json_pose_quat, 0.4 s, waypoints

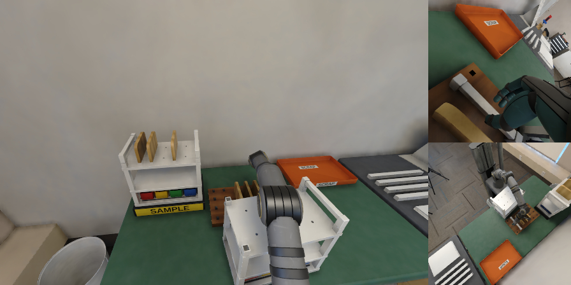R 581 -175 815, 0 14 -99, 0 -99 -14, 25, tips 13 20 105, 18 58 105, 3 58 105. Base. Camera 30 148 1439, 85 -10 -52, -12 -99 0
{"arm": {"position": [0.581, -0.175, 0.815], "rotation": [0.071, -0.997, 0.000, 0.002], "gripper": 0.025, "thumb": [0.013, 0.020, 0.105], "index": [0.018, 0.058, 0.105], "middle": [0.003, 0.058, 0.105]}, "base": [0.000, 0.000, 0.000]}

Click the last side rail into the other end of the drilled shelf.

{"arm": {"position": [0.581, -0.175, 0.797], "rotation": [0.071, -0.997, -0.001, 0.001], "thumb": [0.013, 0.021, 0.105], "middle": [0.003, 0.059, 0.105]}}
